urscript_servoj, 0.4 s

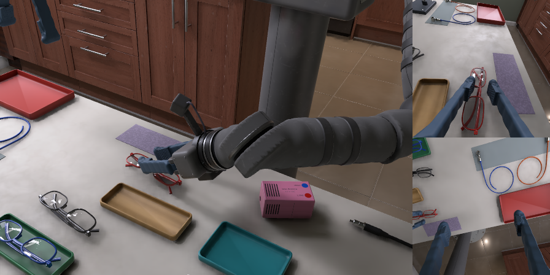R joints 85 48 -72 91 136 -133 91, 565 -303 239, 0 0 -100, 0 -100 0, 124. L joints 37 24 -45 85 -112 77 -84, 530 -29 35, -3 -84 -54, -100 4 0, 25. Camera 951 382 499, -67 -47 -58, -59 81 3
servoj([1.4895, 0.8451, -1.2491, 1.5955, 2.3730, -2.3159, 1.5875]) # right
rq_move(0) # right
servoj([0.6401, 0.4177, -0.7922, 1.4811, -1.9495, 1.3363, -1.4682]) # left
rq_move(203) # left

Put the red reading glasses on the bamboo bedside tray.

servoj([0.6376, 0.4166, -0.7931, 1.4775, -1.9490, 1.3328, -1.4726]) # left
rq_move(255) # left
